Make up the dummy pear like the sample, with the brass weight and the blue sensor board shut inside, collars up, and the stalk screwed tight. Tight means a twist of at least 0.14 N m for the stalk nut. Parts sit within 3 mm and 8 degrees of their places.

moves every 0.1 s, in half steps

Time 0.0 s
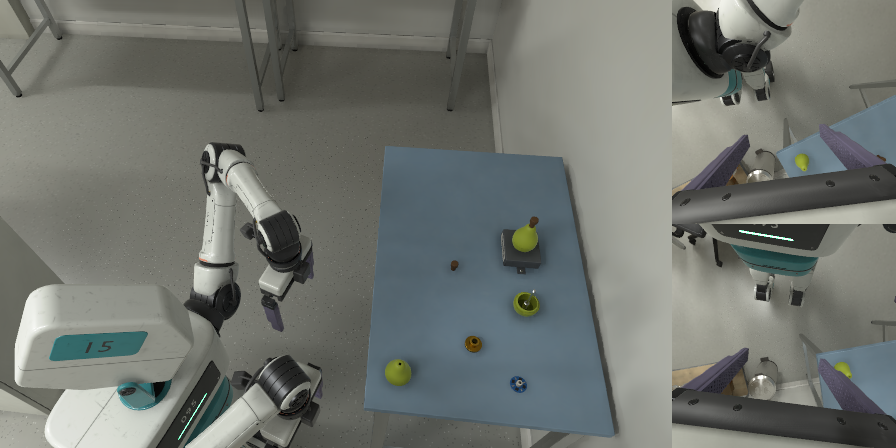C555 R480753311500600500542500591128e423699264 L474749376500600500542500591128e436704438

hold
R500496500 L500496500
R500482500e500482500 L500482500e500482500
R500466500e500464500 L500466500e500464500
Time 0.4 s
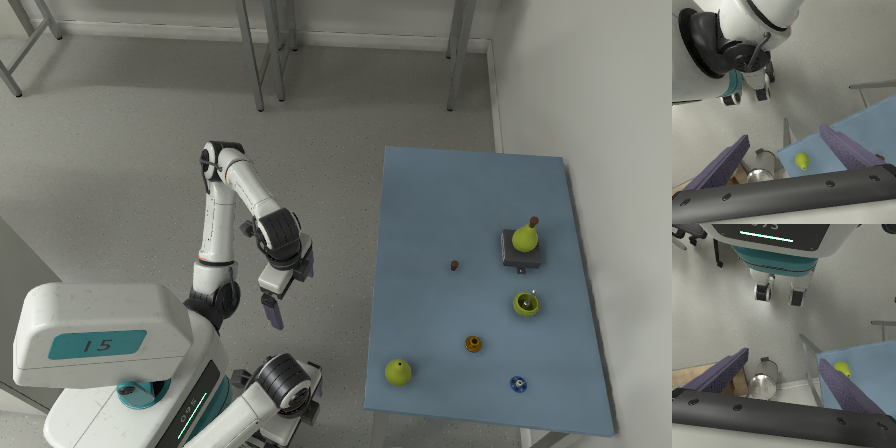C555 R480750311500600500542500591128e423698264 L474746376500600500542500591128e436703437

R500454500e500456500 L500454500e500456500
R500450500e499458502 L500450500e499456497
R500452500e499458502 L500452500e499458497
R500458500e500460500 L500460500e500460500
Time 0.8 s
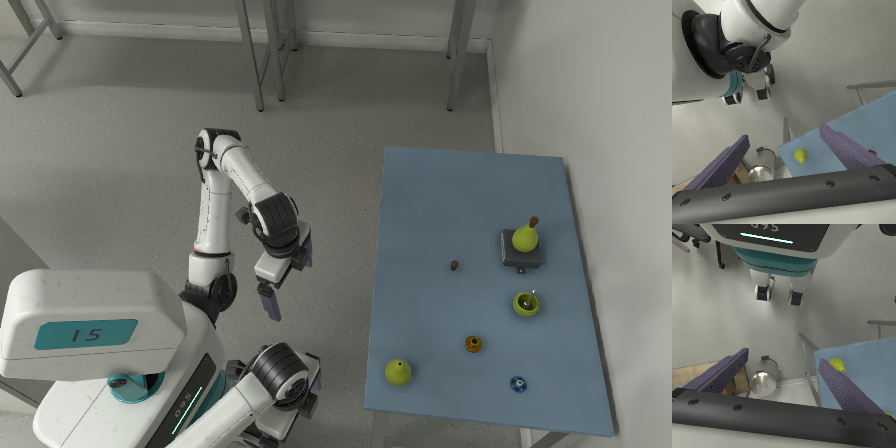C555 R480740311500600500542500591128e423688264 L474735376500600500542500591128e436693437

R500460500e500460500 L500460500e500460500
R500464500e500460500 L500462500e500460500
R500472500e501460496 L500472500e501464504
Re501476496 L500488500e502480505
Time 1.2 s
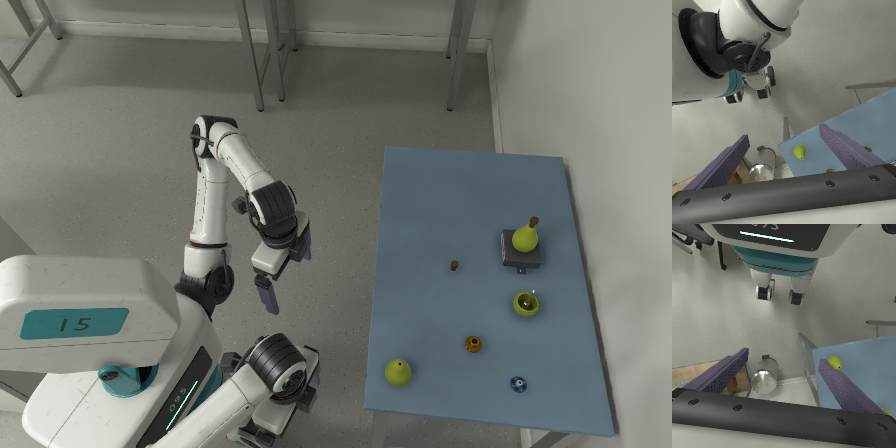C555 R480732311500600500542500591128e423680264 L474728376500600500542500591128e436684437

hold
hold
hold
hold
hold
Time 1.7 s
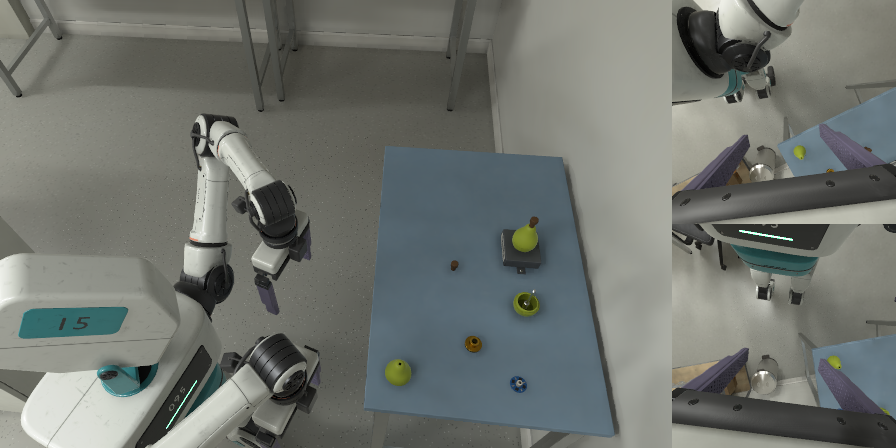C555 R480733311500600500542500591128e423679264 L474729376500600500542500591128e436684438

B500500503
B500500509
B500500517
B500500524
